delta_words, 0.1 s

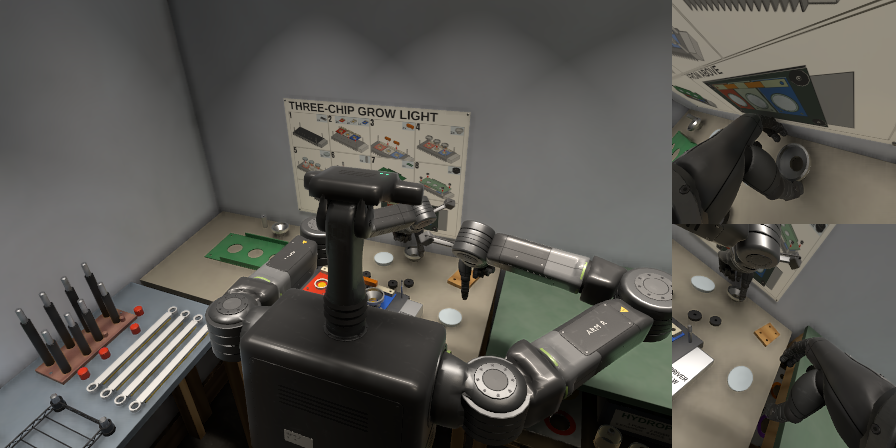R 266 744 855, 0 100 0, 42 0 91, 67, tips 15 6 124, 24 87 126, 6 87 125, -10 40 66, -21 39 60. L 179 846 1161, 13 99 5, 35 0 -94, 73, tips 15 -3 124, 24 -92 125, 6 -90 126, -10 -40 66, -22 -39 60. Base. Camera 896, -4 54 84, 100 7 0

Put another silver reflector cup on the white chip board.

R right 0 open 1t500500500i500500500m500500500r500500500l500500500 L down 16 near 1 tipaway 0 close 10t500494500i500504500m500505500r500500500l500499500 B500500500
